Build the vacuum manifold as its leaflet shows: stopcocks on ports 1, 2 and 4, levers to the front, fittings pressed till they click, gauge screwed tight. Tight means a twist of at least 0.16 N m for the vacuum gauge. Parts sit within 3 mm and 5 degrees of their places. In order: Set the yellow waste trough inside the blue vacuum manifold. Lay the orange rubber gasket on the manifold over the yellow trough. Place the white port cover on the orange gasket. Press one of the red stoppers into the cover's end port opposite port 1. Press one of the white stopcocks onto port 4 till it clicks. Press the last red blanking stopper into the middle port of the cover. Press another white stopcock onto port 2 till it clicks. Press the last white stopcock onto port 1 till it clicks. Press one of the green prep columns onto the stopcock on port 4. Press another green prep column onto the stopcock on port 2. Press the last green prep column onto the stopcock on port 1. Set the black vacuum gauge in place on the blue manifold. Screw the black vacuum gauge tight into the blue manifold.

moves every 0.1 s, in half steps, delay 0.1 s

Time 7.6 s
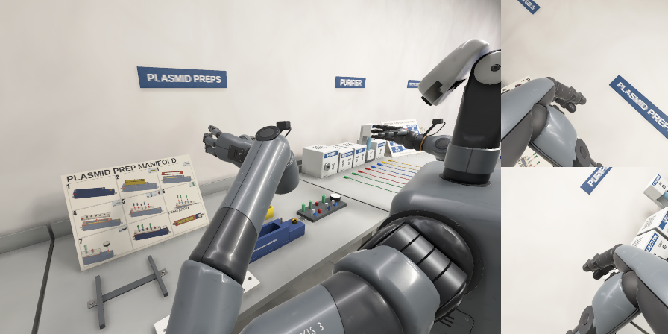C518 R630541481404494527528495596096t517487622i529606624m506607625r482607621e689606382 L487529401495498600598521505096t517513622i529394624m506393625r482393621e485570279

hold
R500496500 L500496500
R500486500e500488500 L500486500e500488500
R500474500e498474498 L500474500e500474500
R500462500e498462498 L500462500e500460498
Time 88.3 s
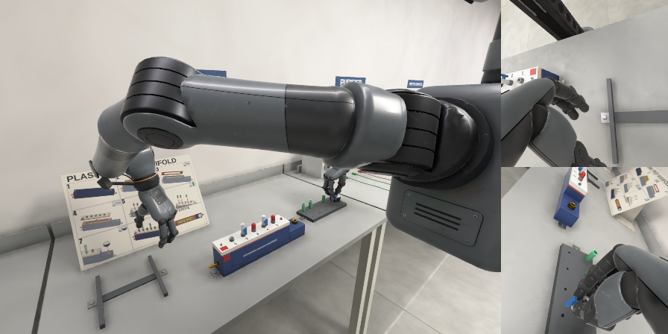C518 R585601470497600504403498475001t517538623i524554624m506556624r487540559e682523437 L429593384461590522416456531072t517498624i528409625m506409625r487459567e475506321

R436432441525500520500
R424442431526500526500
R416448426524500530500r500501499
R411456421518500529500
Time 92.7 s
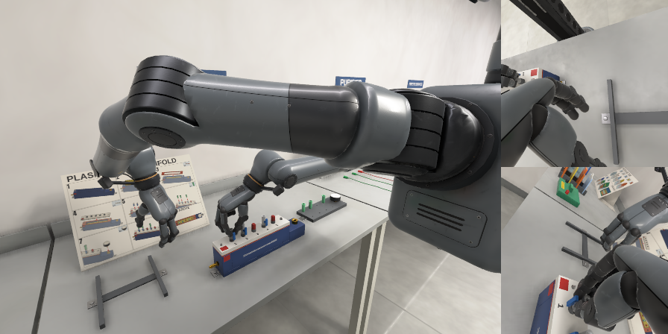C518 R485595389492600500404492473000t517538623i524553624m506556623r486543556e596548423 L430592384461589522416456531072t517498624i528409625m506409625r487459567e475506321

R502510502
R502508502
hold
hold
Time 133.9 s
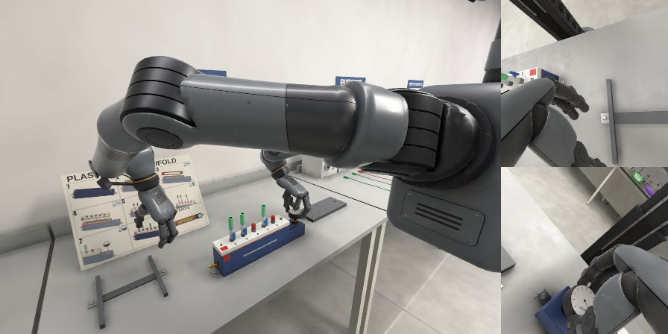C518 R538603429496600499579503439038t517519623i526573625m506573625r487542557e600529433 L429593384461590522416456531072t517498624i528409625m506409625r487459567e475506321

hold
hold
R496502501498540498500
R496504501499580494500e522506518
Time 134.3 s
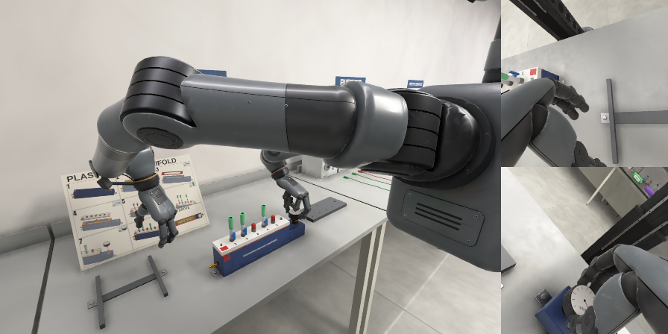C518 R537603429497600499572502430038t517519623i526574625m506573625r487542557e601530434 L429593384461590522416456531072t517498624i528409625m506409625r487459567e475506321

R496504501499598496500
R498504502500602500500
R498504502500606500500e593496543
R498504502500606500500
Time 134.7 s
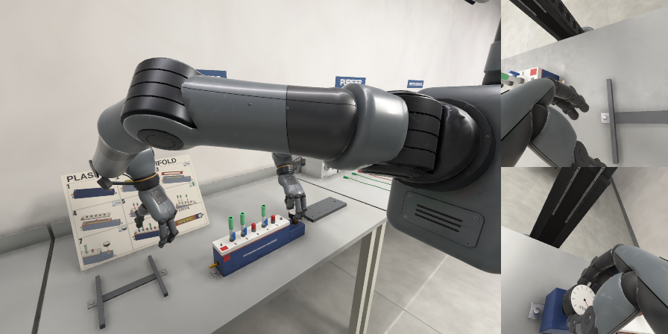C518 R537603429499600500505500400038t517520623i526574625m506573625r487542557e616530442 L430593384461590522416456531072t517498624i528409625m506409625r487459567e475506321

R498506502500608502500e596482533
R498506502500606502500
R500506502500600502500
R499506504502588502500e553452510
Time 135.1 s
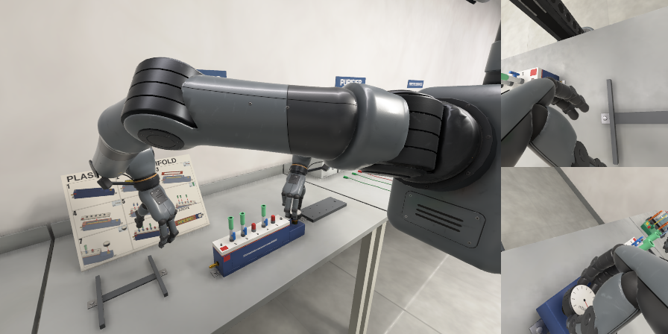C518 R537603429499600502434501425038t517519623i526573625m506573624r487542557e634524447 L430593384461590522416456531072t517498624i528409625m506409625r487459567e475506321

R499506504500578502500
R499506504500568502500 L497502504
R500506502500562502500e532514501
R500506500500560502500 Le500506500
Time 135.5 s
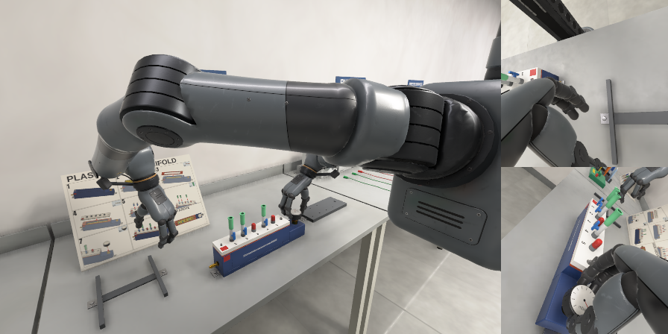C518 R537603428500600502405500467038t517519623i526573624m506572624r487542557e640518448 L429593384461590522416456531072t517498624i528409625m506409625r487459567e475506321

R500506500500572500500e542584492
R500506500500588500500
R500504500500600502500
R498504500502604502500e479580480
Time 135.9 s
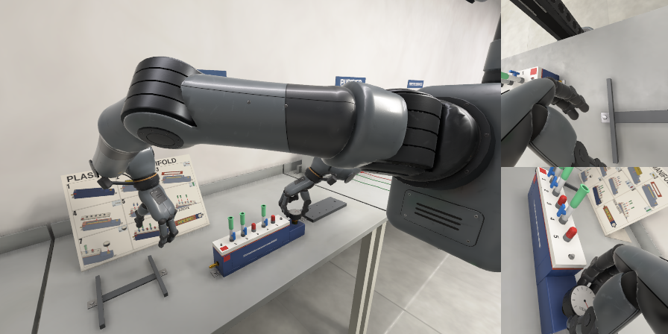C518 R537603428501600501404501528038t516518623i526573624m506572624r487542557e646537445 L429593384461590522416456531072t517498624i528409625m506409625r487459567e475506321

R498504500502606502500
R498504500502606502500e435562474
R498502498502604500500i499490498m500489496r500501499e422550470
R498502498502598500500e418536469
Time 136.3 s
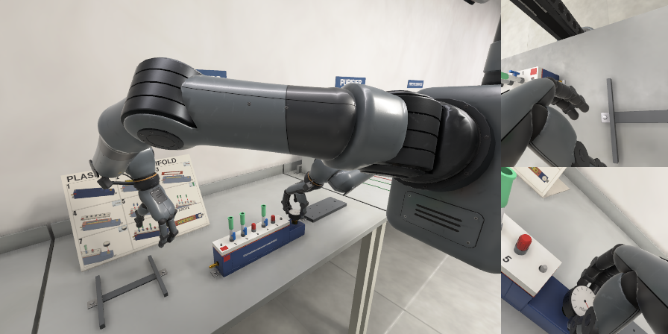C518 R537603429501600500451500587038t516519623i526573624m506573624r487542557e634549440 L429593384461590522416456531072t517498624i528409625m506409625r487459567e475506321

R498502498502572500500 L500502498
R499502496502532500500
hold
hold
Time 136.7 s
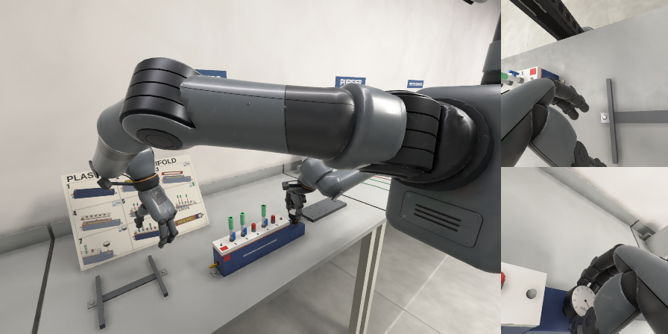C518 R537603429501600500481500598038t515519623i526573625m506573624r486543556e626553437 L429593384461590522416456531072t517498624i528409625m506409625r487459567e475506321

R500500500
hold
L498500498
hold
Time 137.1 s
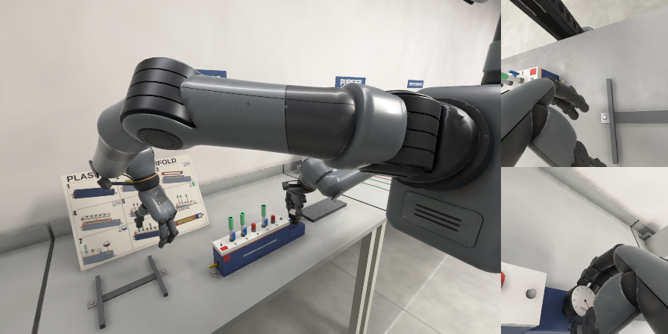C518 R537603429501600500481500598038t515519623i526573625m506573624r486543556e626553437 L429593384461590522416456531072t517498624i528409625m506409625r487459567e475506321

L500500500
R500500500
Rt505522495i499489498
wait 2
R498502498500502500500t502514498i500493499m500492498
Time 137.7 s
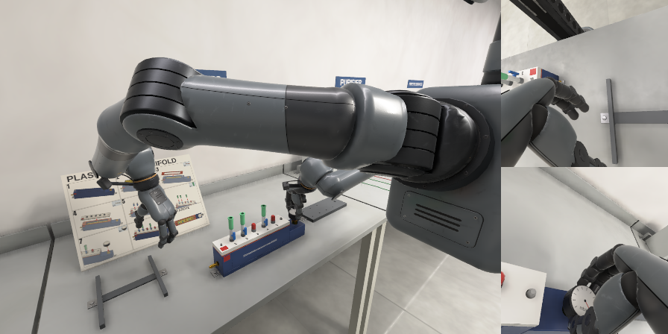C518 R537603429501600500481500598038t516519623i526573625m506573624r486543556e626553437 L429593384461590522416456531072t517498624i528409625m506409625r487459567e475506321

R496502497500504500500t500503500i500498500m500498500
R496502497500504500500t499499500i500501500m500501500
R498502498500496500500t500499500i500501500m500501500
R500500498500460500500t500498500i500502500m500502500
